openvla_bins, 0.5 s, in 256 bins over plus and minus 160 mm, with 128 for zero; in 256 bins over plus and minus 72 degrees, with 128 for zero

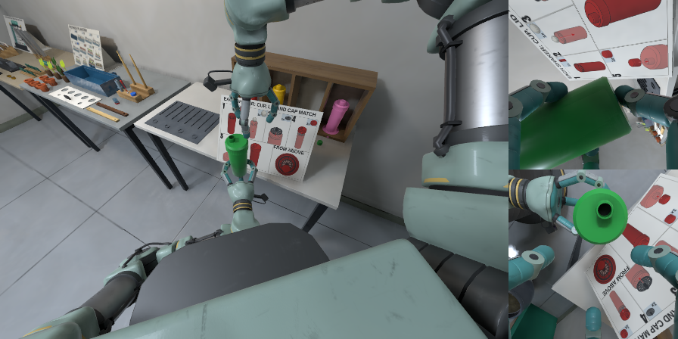R -7 -132 465, 0 60 80, 24 -77 59, 84, tips 0 -50 146, 43 24 146, -44 25 146. L -54 -9 628, -11 -78 61, 4 61 79, 56, tips 0 32 145, 32 -18 146, -33 -22 146. Base. Head -15 52. Camera 1439, 0 -61 -79

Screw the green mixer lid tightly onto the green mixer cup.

162 127 112 128 120 117 151 128 128 128 128 128 128 128 128 128 116 138 100 128 149 155 74 128 127 127 128 128 128 128 128 128 128 128 128 128 128
